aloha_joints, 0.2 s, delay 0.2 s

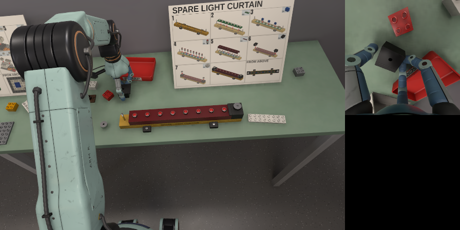R joints -3 39 81 -1 51 3, 565 33 22, 0 0 -100, 100 1 0, 39, tips 0 -66 146, 7 4 147, -8 5 147. Torso joints 253. Base. Camera -29 -196 722, 53 5 -85, -3 -100 -7
[-0.057, 0.677, 1.412, -0.013, 0.895, 0.059, 0.28, 0.000, -0.066, 0.146, 0.007, 0.004, 0.147, -0.008, 0.005, 0.147, 0.253, 0.000, 0.000, 0.000]

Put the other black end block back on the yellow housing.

[-0.058, 0.676, 1.413, -0.013, 0.893, 0.059, 0.13, 0.000, -0.054, 0.146, 0.003, 0.002, 0.147, -0.004, 0.002, 0.147, 0.253, 0.000, 0.000, 0.000]
